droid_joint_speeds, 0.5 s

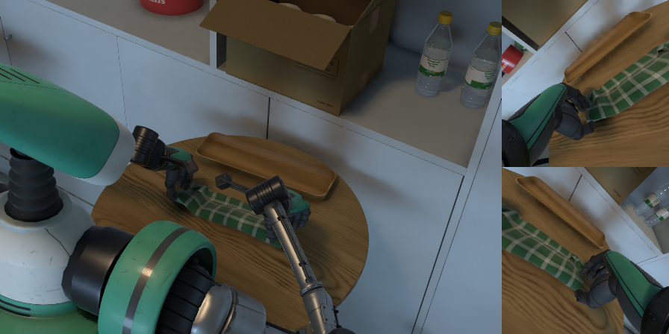R joints 36 50 -36 122 30 -80 48, 505 -199 824, 0 0 -100, 100 -2 0, 35, tips 15 22 124, 21 71 125, 4 72 125, -12 72 122, -28 74 109. L joints 98 35 -105 112 44 -71 88, 515 46 825, 0 0 -100, -100 2 0, 29, tips 15 -25 124, 21 -69 125, 4 -69 125, -13 -69 122, -28 -72 110. Torso joints 205. Base. Camera -417 -536 1862, 69 30 -66, 43 -90 3

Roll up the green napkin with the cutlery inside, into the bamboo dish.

[-0.08, -0.01, -0.04, -0.06, -0.09, 0.11, 0.02, 0.64, 0.000, 0.000, 0.000, 0.000, 0.000, 0.000, 0.000, 0.000, 0.000, 0.000, 0.000, 0.000, 0.000, 0.000, 0.000, -0.09, -0.03, -0.04, -0.05, -0.11, 0.05, 0.04, 0.70, 0.000, 0.000, 0.000, 0.000, 0.000, 0.000, 0.000, 0.000, 0.000, 0.000, 0.000, 0.000, 0.000, 0.000, 0.000, 0.000, 0.000, 0.000, 0.000]
